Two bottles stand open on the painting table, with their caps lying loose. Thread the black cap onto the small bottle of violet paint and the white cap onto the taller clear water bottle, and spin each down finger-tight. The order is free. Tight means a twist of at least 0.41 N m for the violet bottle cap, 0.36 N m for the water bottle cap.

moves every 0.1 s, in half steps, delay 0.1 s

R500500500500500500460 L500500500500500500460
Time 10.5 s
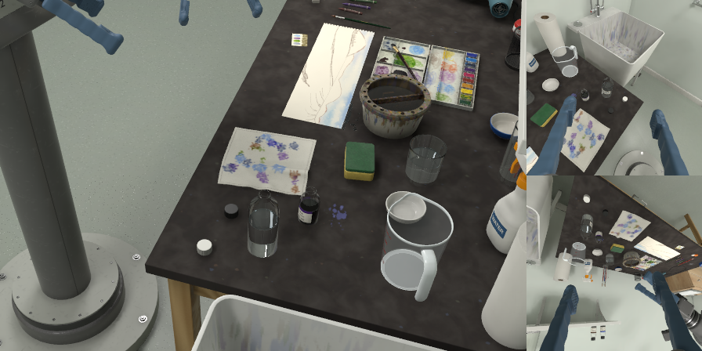C545 R442649481570568522462509592124e362656411 L485667520519567428403499474124e485662640

R516522500493494503460 L509518495498500500460
R540556500481484507460 L524548487496498499460
R556592502472476512500 L537574481496498499500
R554612506468470513460 L546586477494496497460
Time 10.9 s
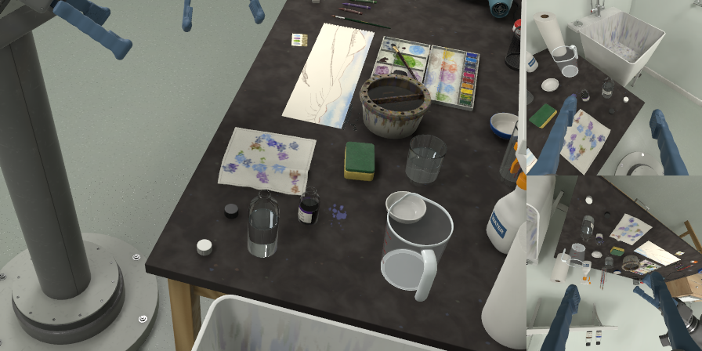C545 R446654482567571521457514589108e363656411 L487672519519566428404499474115e484663641

R547618511466468513460 L544588476494496497471
R547618509465466515468 L544590476492496497500
R551616508467464515500 L546590477492496497500
R554616506467464515500 L546590479
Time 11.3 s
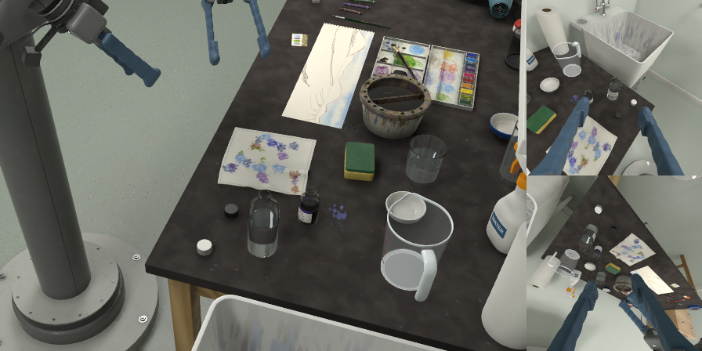C545 R455674483557580518439526575052e369659413 L495687515521563426404499472084e482672642

R554616506469462516500e555518527 L544588476494496497500
R556616506469460518500 L546588479494496497500
R556616506471458518500 L546590479492496497500
R554616504471458518500 L546590479492496497500
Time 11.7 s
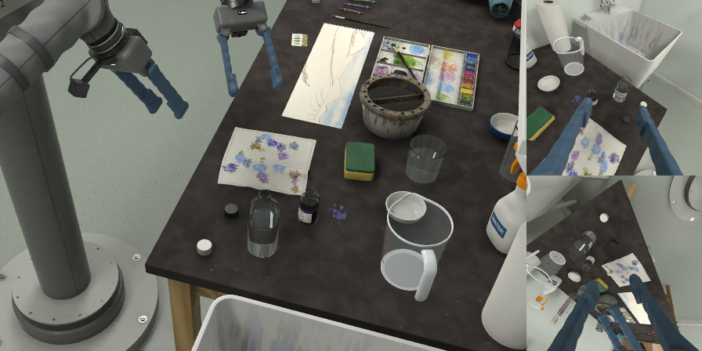C545 R465697484542589514419531550052e381662419 L504704510524560424405500470074e478682641

R554616504473456520500 L546590479492496497500
R554616504475454520500 L544588476494496497500
R556614504476452523500 L546588479494496497500
R556614504478450523500e576512560 L546588477494496497500
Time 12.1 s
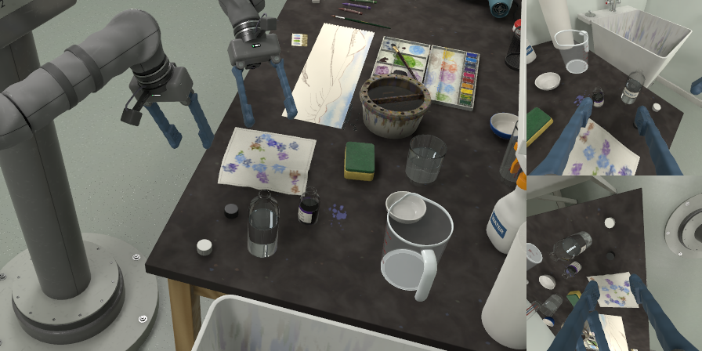C545 R474715485529595510407526525052e390662424 L511718507526557422405500468074e476689639

R556612504480448523500e578514571 L546590479492496497500
R556614504482446524500e581516581 L546590479492496497500
R556612502484444526500e583516594 L546588479492496497500
R558610505486444526500 L546588479494496497500
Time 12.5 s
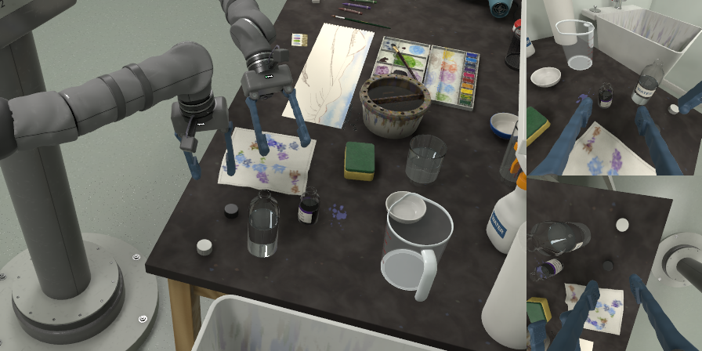C545 R483735486512599505401513492052e403664436 L519734503528554421406500467074e473696634

R548586503489456521500 L537570483
R528550502492474511500
L509514497498498500500
hold
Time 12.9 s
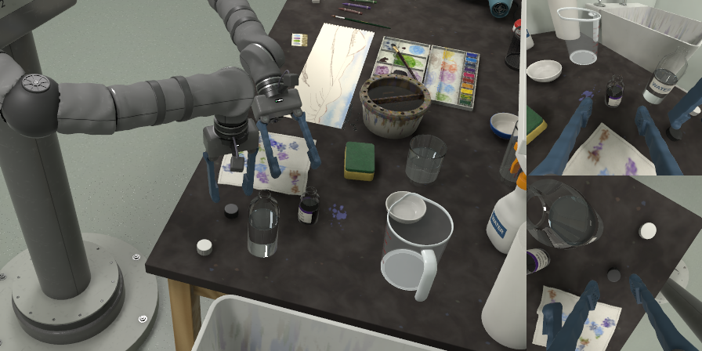C545 R490748486500600500405500468052e415667452 L524744500529552420406500466074e471702629

hold
R502504502 L501502494
R500528502 L511518467
R500554502 L522538437
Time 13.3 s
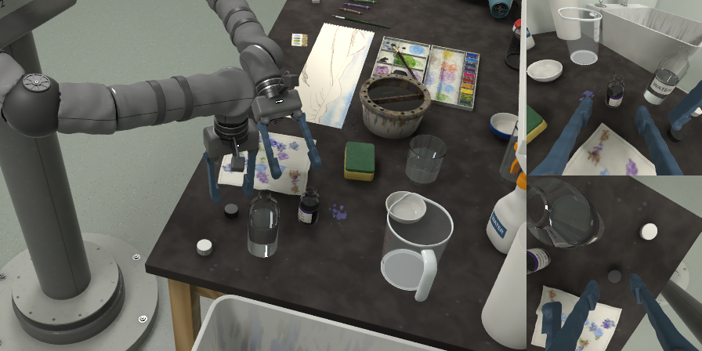C545 R491749486500600500405500468052e416667453 L525745499530551420406500465074e471703627

R498566500 L532554412
R500560500 L532556408
R500544500 L527544429
R500530500500500500460 L517528456500500498460
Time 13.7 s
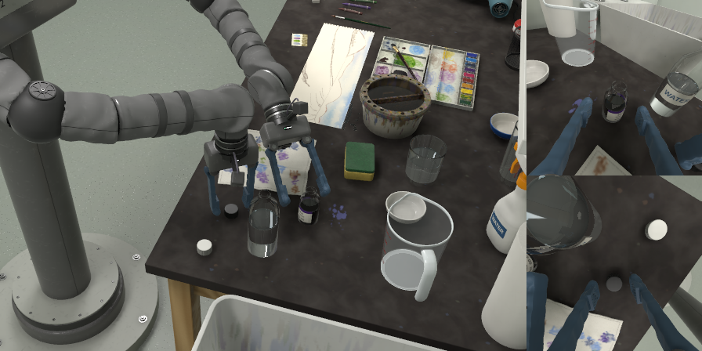C545 R490759487500600500405500468052e416672455 L530753486529551419406499465074e473705614

R500516500500500500460 L509514479500500498460
R500508500500500500460 L503506490500500500460
L503502496
L500500498500500500460
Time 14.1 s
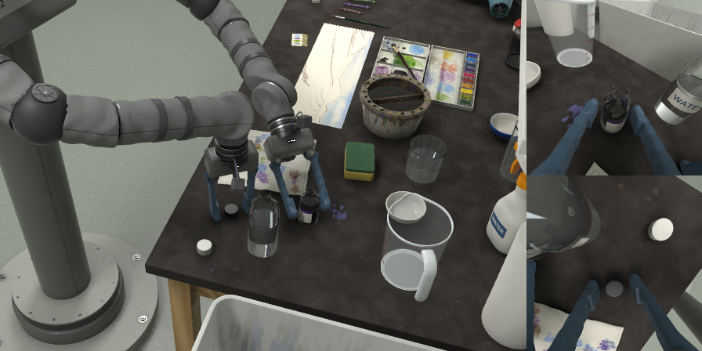C545 R490762486500600500405500468045e416674457 L531756482530551419406500465043e473706606

R500500500500500500466 L500500500500500500490
L500500500500500500490
L500500500500500500490
hold
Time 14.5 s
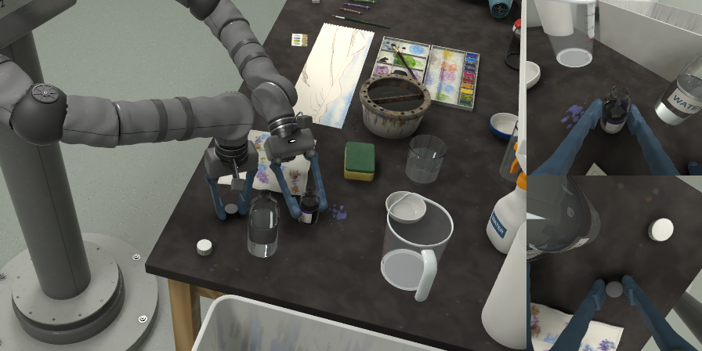C545 R490762486500600500405500468028e416674457 L531756482529551419406500465040e473706606

hold
hold
hold
R502454500500500488500 L498476502
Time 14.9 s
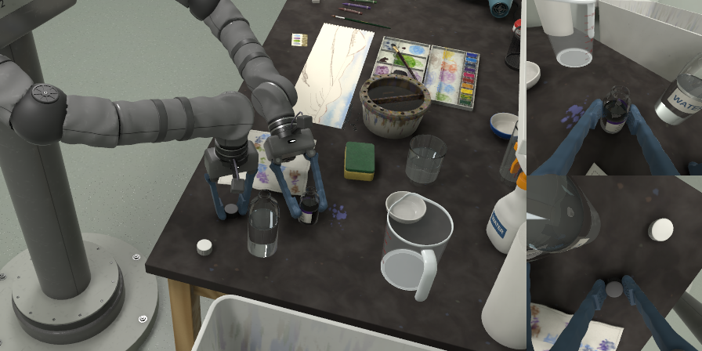C545 R490762486500600500405500468028e416674457 L531756482530551419406500466040e473706606

R506410503502500476500e468466430 L490454502
R508372503501500468500e458452415 L463448506500502500500
R507368505503500466500 L431464512500504500500
R511366508501500466500 L408486518500506500500e478516551
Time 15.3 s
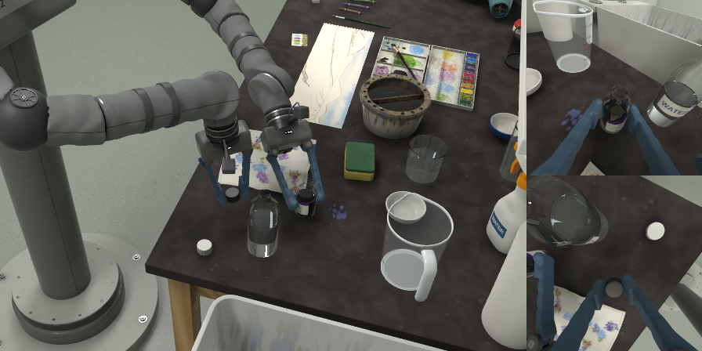C545 R491747487514599500406513468028e411670448 L528750482529552420406500466040e473705609

R511372508501500468500 L398494519500508500500
R509410505501500478500 L394498518500508500500
R506454503 L400500517500508500500
L429500514
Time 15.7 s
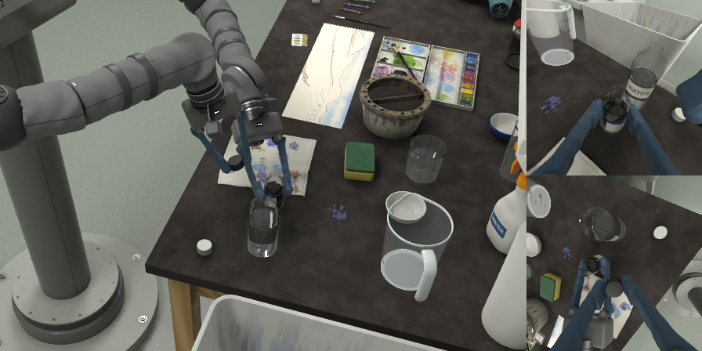C545 R493727488531595500410529468028e406661438 L511749485526552419405500470040e469709617

hold
hold
hold
hold
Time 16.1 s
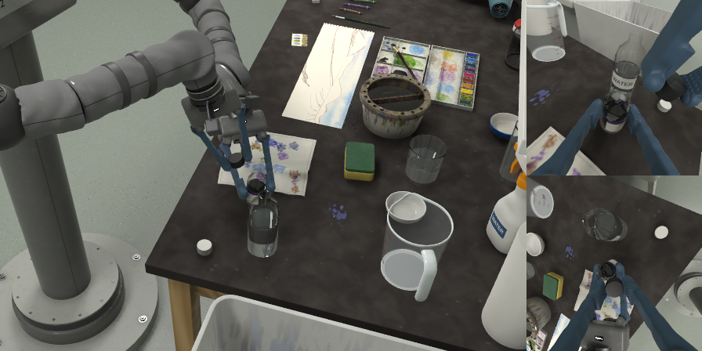C545 R493727488531595501410530468028e406661438 L504749487525552418404500471040e466711621

R520510499
R538520500
R546524501
R540522502
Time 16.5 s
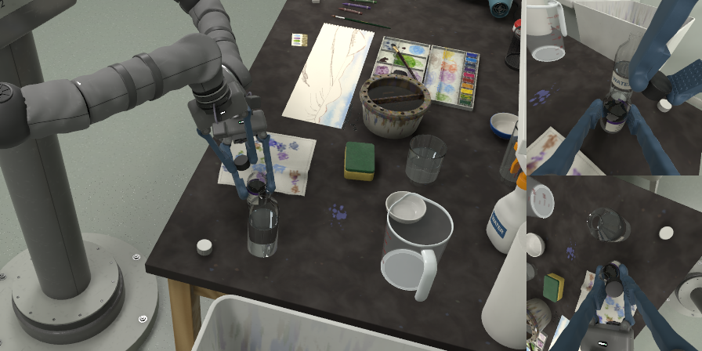C545 R498729488530595501410529468028e409662441 L504749487525552418404500471040e466711621

R528518500
R518516499
R514512500
R512506500
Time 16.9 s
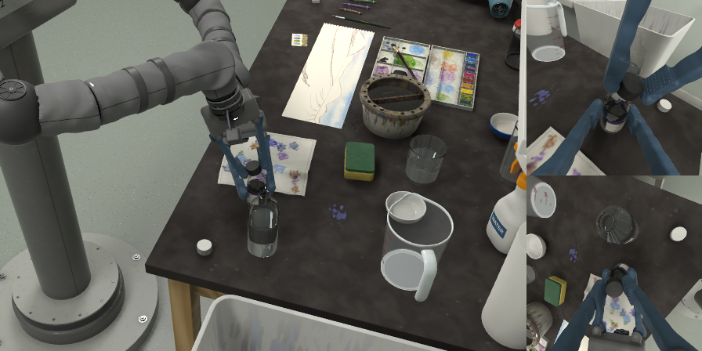C545 R502732488531595501410529468028e410663444 L504749487525552418404500471040e466711621

R510504502499500504500
R508502501498500512500
R506502499499500522500
R504504499499500530500
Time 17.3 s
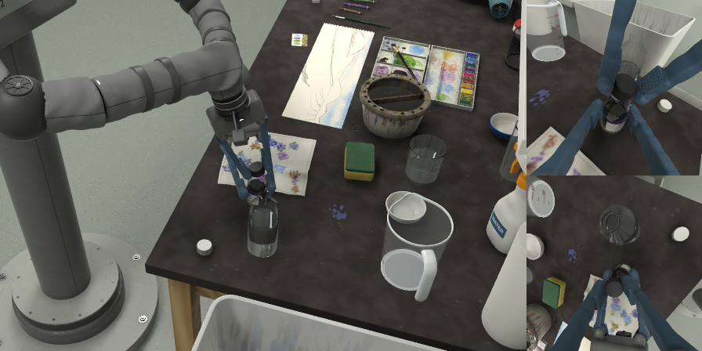C545 R504733488525597501408524468028e414662448 L504749487525552418404500471040e466711620

R502504498499500532500
R500504500499500534500
R500504502498500528500
R498504502499500522500
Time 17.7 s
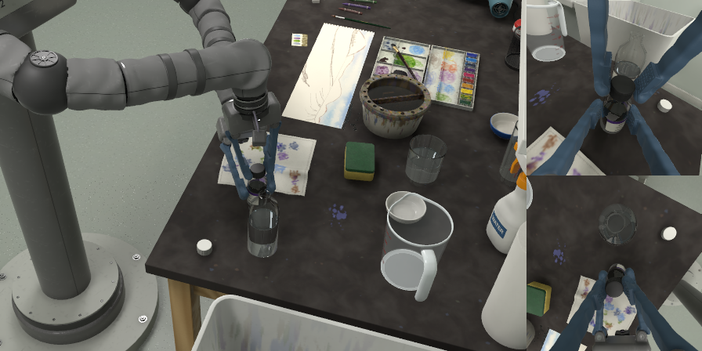C545 R504734488507600501406507468028e420659457 L504749487525552418404500471040e466711620

hold
hold
hold
hold
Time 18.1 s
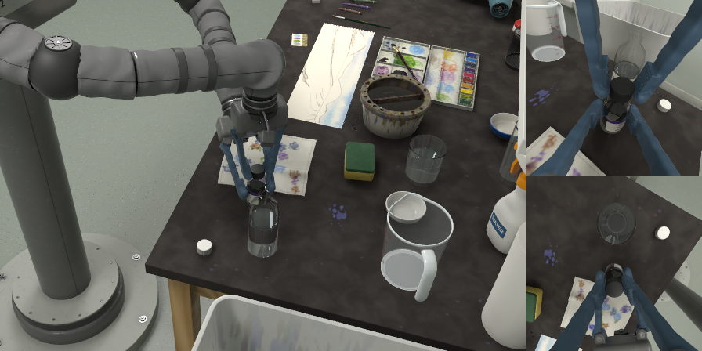C545 R503734488500600500405500468028e424658465 L504749487525552418404500471040e466711621

R500504500
R500508500
R500510500
R500510502500506500500
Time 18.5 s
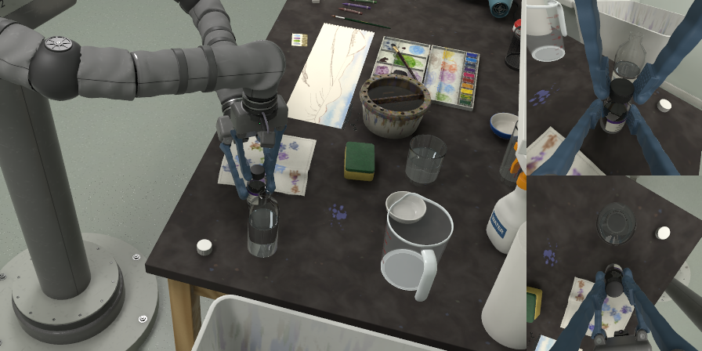C545 R504735488500600500405500468028e424658465 L504749487525552418404500471040e466711621

R500506502500544500500
R498504500500588502500
R500502500500622500500e498518502
R500502500500634500500
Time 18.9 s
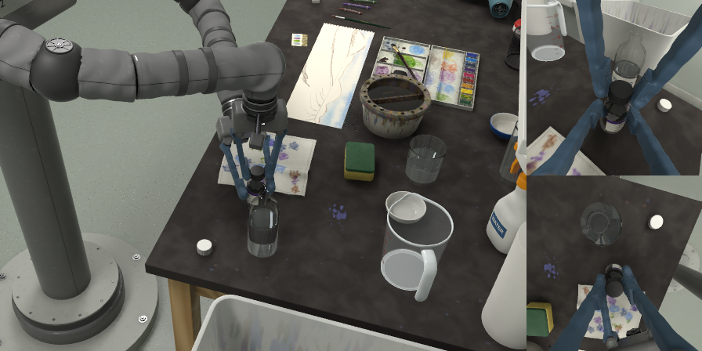C545 R503736488500600500400500498028e424659466 L504749487525552418404500471040e466711621

R500502500500636500500
R500502500500636500500
R500502500498636500500
R500502498498636500500
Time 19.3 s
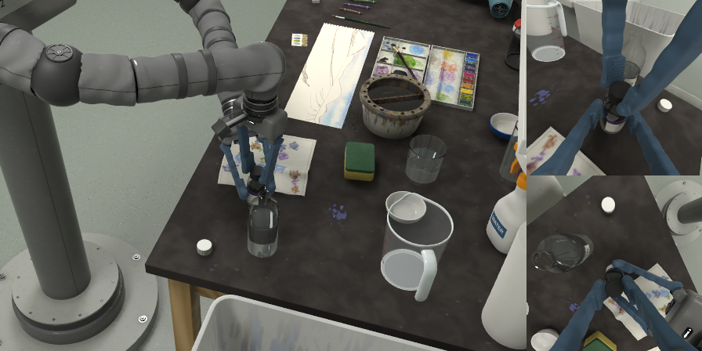C545 R503736488500600500429499571028e423662466 L504749487525552418404501471040e466711621

R500502498498636500500e496522501
R500502498498636500500
R500502498498636500500
R500502498498636500500
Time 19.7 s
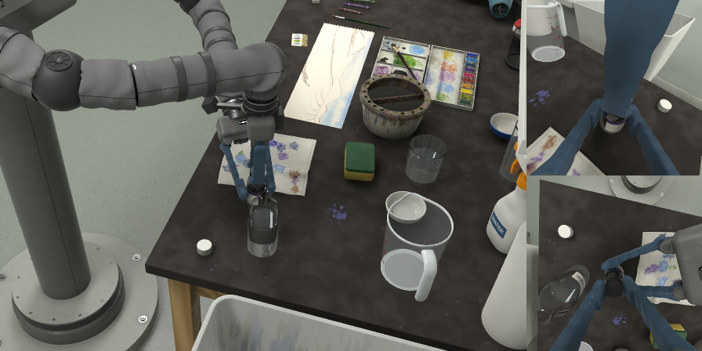C545 R503736488499600500512500599028e423666467 L504749486525552418404500471040e466711620

R500502498498636500500e498504498
R501502496498636500500e499496496
R501500496498636500500 L500498502500500500500
R501500496498636500500e500498500
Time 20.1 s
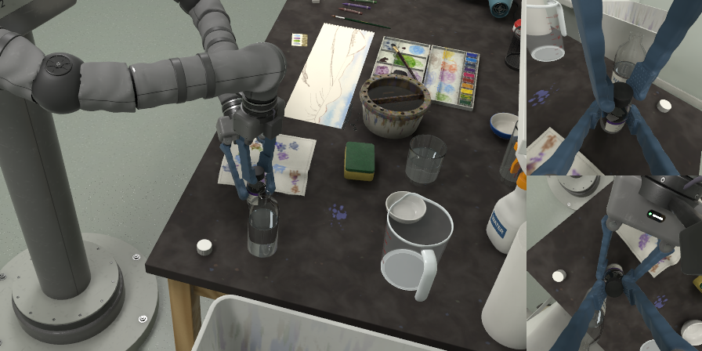C545 R503736489500600501574499567028e423666467 L504749486525552418404500471040e466711620

R501500496498636502500e502502502
R500500498498636502500e502496502
R500500498498636502500e501498504
R500500500498636502500e502496502
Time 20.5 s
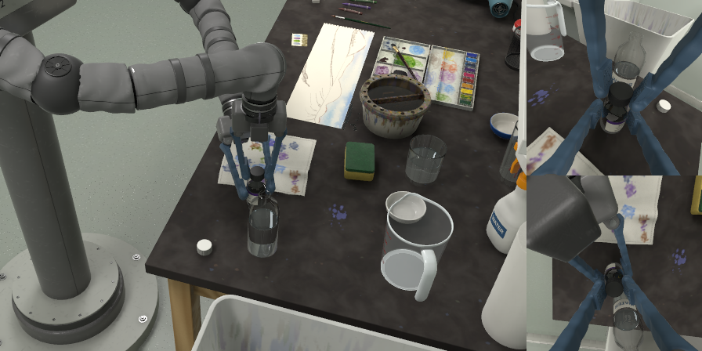C545 R503736488500600501600500492028e422666466 L504749486524552418404500471040e466711620

R500500500500636502500e501500504
R500500500500632500500e500502502
R500500498500614500500e500498500
R500500498498592500500e500498500
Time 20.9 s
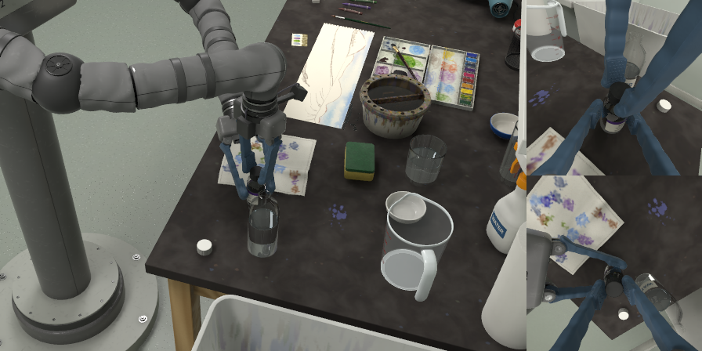C545 R503736488500600500558500419028e423666467 L504749487524552418404500472040e466711621

R500500498498558500500e500498500
hold
hold
hold
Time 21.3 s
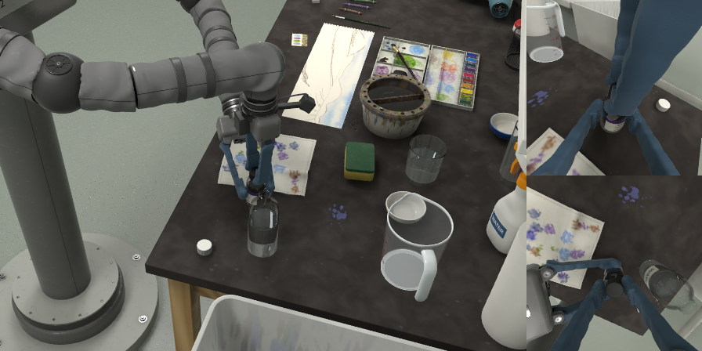C545 R504736488500600500537500407028e423666467 L504749487524551418404501473040e466710621

hold
R498500500500528500500
R500500500500550500500
R500500500500550500500
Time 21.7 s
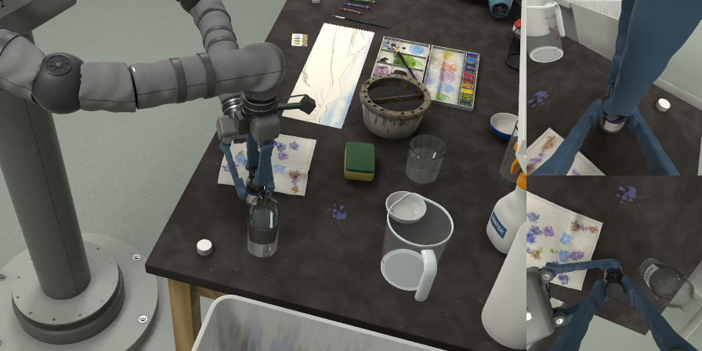C545 R504736488500600500530500405028e423666467 L504749487524552418404501473040e466711621

hold
hold
hold
R498500500
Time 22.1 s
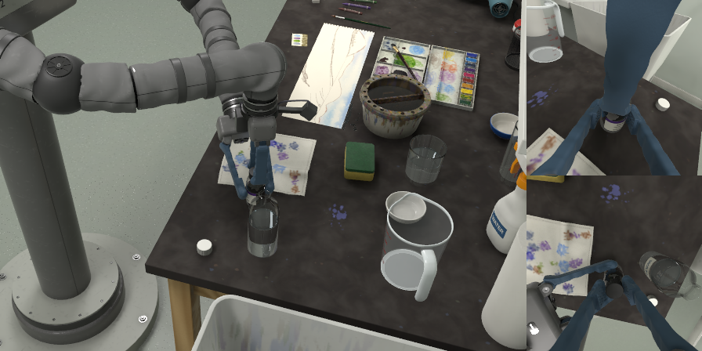C545 R504736488500600500514500401028e423667467 L504749487523551417404501473040e466710621

R498500500502504500524
hold
hold
hold
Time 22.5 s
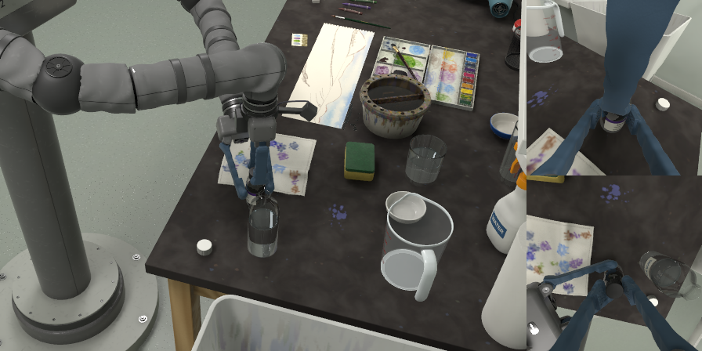C545 R504736488500600500514500401033e423667467 L504749487524552418404501472040e466710621

hold
hold
R500492502
R500456502
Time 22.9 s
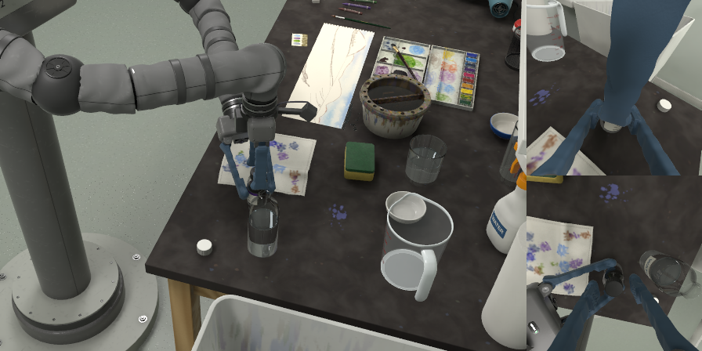C545 R503736488500600500513500401052e422667467 L504749487525552418404500471040e466711621

R496424499500494500500 L506500499
R475436490498464500500 L544500492500498500500
R448478482500430500500 L586500483500494500500
R431518473500406502500 L619500478500492500500
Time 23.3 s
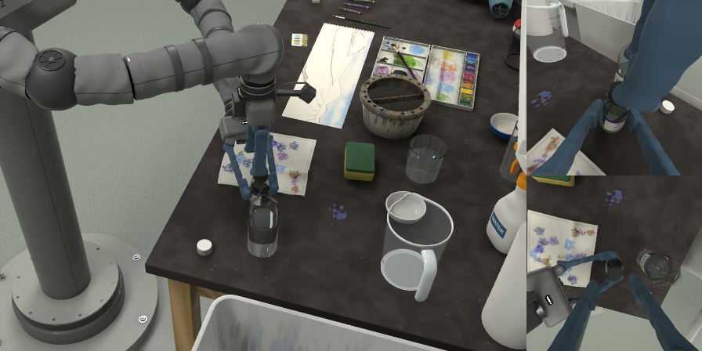C545 R501726488501600500523499403052e422662463 L508749486525552418404500471040e466711620

R430530471502396502500 L625502476500492500500
R435532472500394502500 L608518482500492500500
R440530469500392502500 L579536486500494500500
R446530468500394502500 L546542493
